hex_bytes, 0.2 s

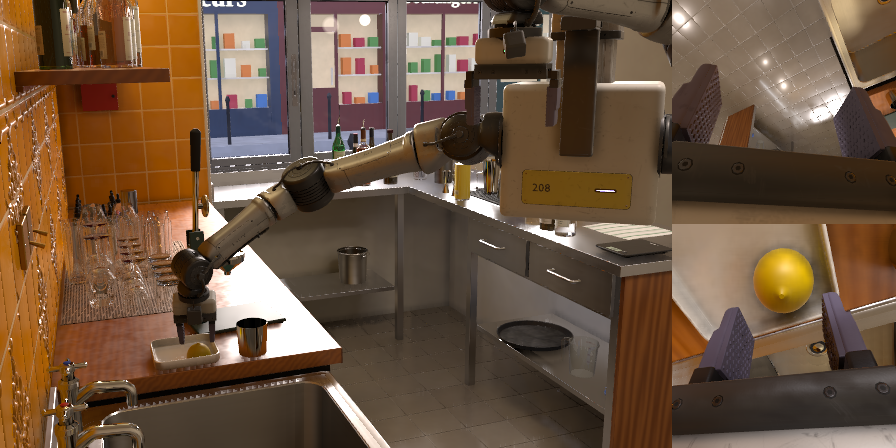R -333 616 1593, -3 98 21, 99 0 15, 57. L 239 80 1006, 0 100 0, -92 0 40, 94. Camera 684, 0 22 98, 100 2 0

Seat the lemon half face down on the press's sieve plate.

8267FE8F680080080063D8007FF800800800800000
